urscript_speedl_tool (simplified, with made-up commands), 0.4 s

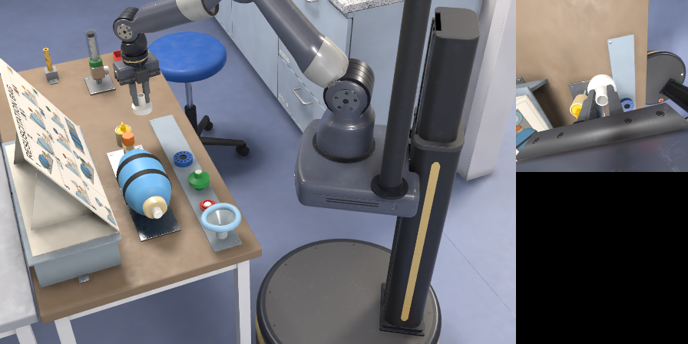R -321 1072 1554, 0 100 0, 88 0 48, 21. Base. Camera 1214, 0 65 76, 100 1 0

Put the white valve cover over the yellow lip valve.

speedl(in_tool([-0.098, -0.159, -0.065, -0.02, -0.02, -1.11]), a=5)
rq_move(225)
set_base([0.000, 0.000, 0.000])
